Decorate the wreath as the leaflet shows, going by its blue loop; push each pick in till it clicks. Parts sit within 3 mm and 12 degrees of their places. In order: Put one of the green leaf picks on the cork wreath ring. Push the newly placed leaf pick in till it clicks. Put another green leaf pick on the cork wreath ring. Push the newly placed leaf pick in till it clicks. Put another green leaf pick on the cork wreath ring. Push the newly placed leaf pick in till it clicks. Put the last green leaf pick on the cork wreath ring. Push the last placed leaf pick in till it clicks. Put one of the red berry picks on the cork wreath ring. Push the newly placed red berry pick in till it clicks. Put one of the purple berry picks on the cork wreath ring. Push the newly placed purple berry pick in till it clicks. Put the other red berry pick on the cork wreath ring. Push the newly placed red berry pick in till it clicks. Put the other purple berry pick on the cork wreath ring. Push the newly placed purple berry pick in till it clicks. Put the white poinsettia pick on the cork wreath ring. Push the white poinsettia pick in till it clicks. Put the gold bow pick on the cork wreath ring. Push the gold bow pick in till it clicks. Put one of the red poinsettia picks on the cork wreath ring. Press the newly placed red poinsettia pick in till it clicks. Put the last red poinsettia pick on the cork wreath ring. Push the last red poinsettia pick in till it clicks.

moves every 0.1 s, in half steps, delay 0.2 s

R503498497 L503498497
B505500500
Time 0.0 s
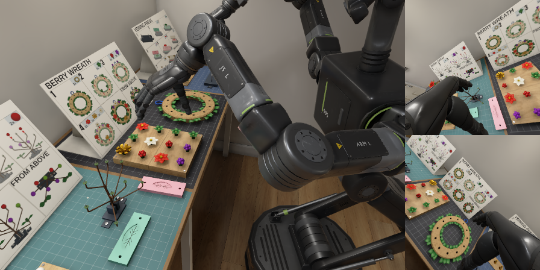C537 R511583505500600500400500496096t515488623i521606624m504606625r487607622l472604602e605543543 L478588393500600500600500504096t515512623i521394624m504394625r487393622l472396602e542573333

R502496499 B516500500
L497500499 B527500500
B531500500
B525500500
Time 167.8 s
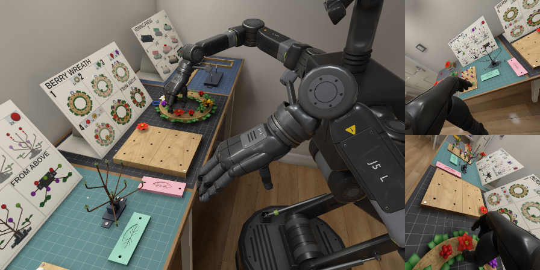C537 R476639479500600500433500426031t515515624i515578626m506544574r490540566l479539559e553580541 L518588331500600500600500504096t515512623i521394624m504394625r487393622l472396602e585584283

R494506492
R499516498
R503524501
R503536503
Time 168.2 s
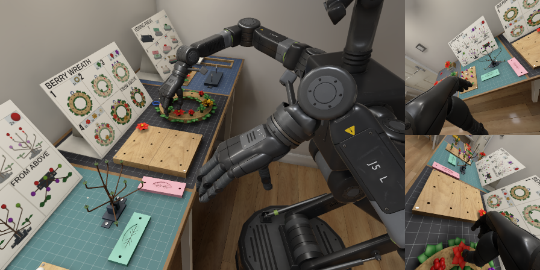C537 R473640476500600500433500426031t515515624i515578626m506544574r490540566l479539559e550581539 L518588331500600500600500504096t515512623i521394624m504394625r487393622l472396602e585584283

R503542503
Rt502503501
R503540507
hold
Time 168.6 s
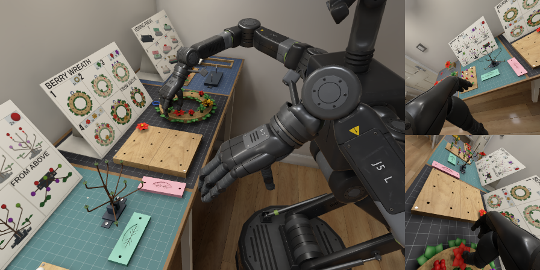C537 R473641475500600501432500426033t513512623i515578626m506544574r490540566l479539559e549581539 L519588331500600500600500504096t515512623i521394624m504394625r487393622l472396602e585584283

Rt504505502
R503528507
R505508507t504506501
R493484499
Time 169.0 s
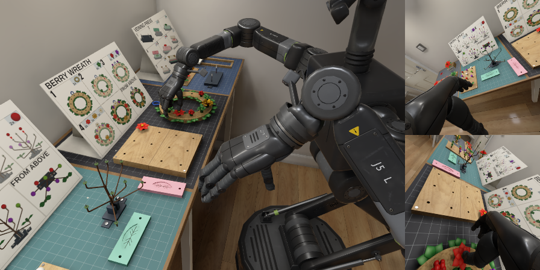C537 R473641475500600502432502426033t514513624i515578626m506544574r490540566l479539559e549581538 L519588331500600500600500504096t515512623i521394624m504394625r487393622l472396602e585584283

R473458481494496502500e482486484
R449446463497492503500t500499500e457480460
R431464449499490503500t498497500e437490438
R422486444498490501500e432504427
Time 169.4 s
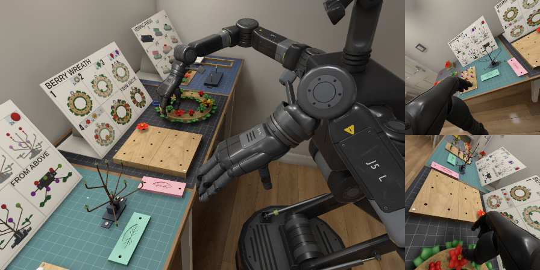C537 R469635473501600500434501425028t517518625i515578626m506544574r490540566l479539559e545578534 L517588331500600500600500504096t515512623i521394624m504394625r487393622l472396602e585584283

R420500445498490501500e430512417
R430512452501490502500
R444524461501492502500
R466532475
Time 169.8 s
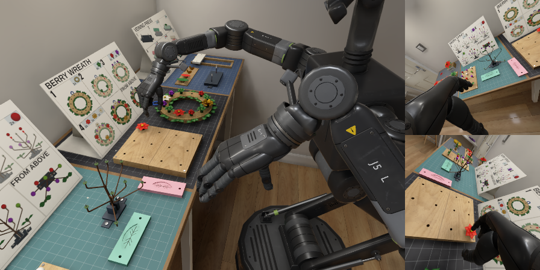C537 R452633461501600500440500420030t515516625i515578626m506544574r490540566l479539559e530581517 L518588331500600500600500504096t515512623i521394624m504394625r487393622l472396602e585584283

R486532493
R498530501
R503530503
R503522501
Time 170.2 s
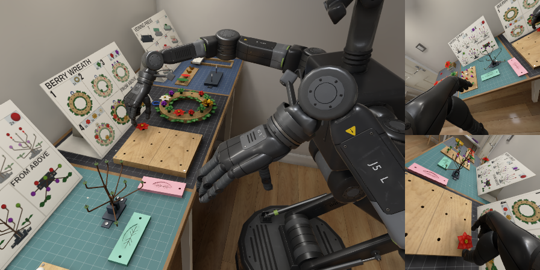C537 R445640456500600500442500418030t515516625i515578626m506544574r490540566l479539559e526586511 L518588331500600500600500504096t515512623i521394624m504394625r487393622l472396602e585584283

hold
R501500502
hold
hold
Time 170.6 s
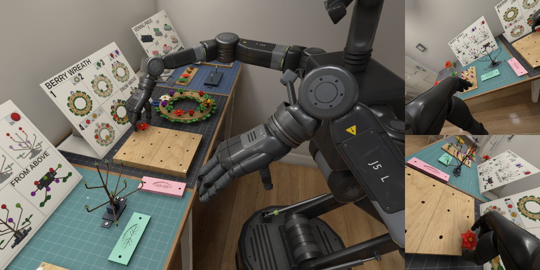C537 R445644456500600500442500418030t515516625i515578626m506544574r490540566l479539559e526587511 L518588331500600500600500504096t515512623i521394624m504394625r487393622l472396602e585584283

R503498501
hold
R503498503
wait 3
Rt500506500i500494500
R500498500
Rt500506500i500494500
